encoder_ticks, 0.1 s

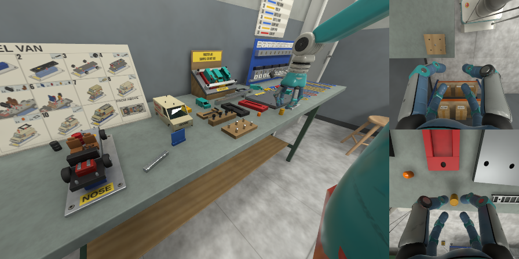R joints 23 102 -58 79 113 -58 117, 297 -698 50, 1 1 -100, -73 -68 -1, 34, tips 0 -23 123, 24 0 123, 0 25 123, -25 0 123. L joints 116 81 -106 127 -69 74 -80, 353 279 239, 0 0 -100, -78 -62 0, 44, tips 0 29 123, 29 0 123, 0 -28 123, -29 0 123. Torso joints 486. Base. Head -41 32. Camera 144 -58 251, 65 -55 -53, -65 -76 0
2315,3208,1383,2943,3334,1389,3383,34,0,-23,123,24,0,123,0,25,123,-25,0,123,3373,2970,847,3498,1267,2894,1135,44,0,29,123,29,0,123,0,-28,123,-29,0,123,486,0,0,2048,1587,2411

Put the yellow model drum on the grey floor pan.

2328,3195,1356,2936,3332,1406,3383,24,0,-17,123,19,0,123,0,20,123,-20,0,123,3373,2970,848,3498,1268,2895,1135,44,0,29,123,29,0,123,0,-29,124,-29,0,123,486,0,0,2048,1587,2411
